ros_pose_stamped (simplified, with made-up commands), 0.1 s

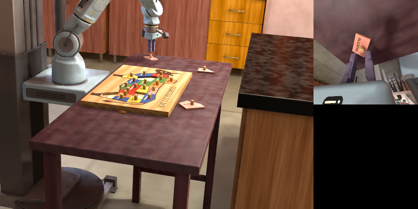R 348 314 54, 0 0 -100, -26 -97 0, 20. Base. Camera 846 -1803 575, -20 92 -35, 97 23 5
pose: {position: {x: 0.3483, y: 0.3144, z: 0.0537}, orientation: {x: 0.991, y: -0.130, z: 0.002, w: 0.002}}
gripper: {position: 0.0203}
base: {forward: 0.0000, left: 0.0000, turn_left: 0.000}

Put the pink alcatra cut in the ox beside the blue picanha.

pose: {position: {x: 0.3475, y: 0.3150, z: 0.0508}, orientation: {x: 0.992, y: -0.126, z: 0.003, w: -0.002}}
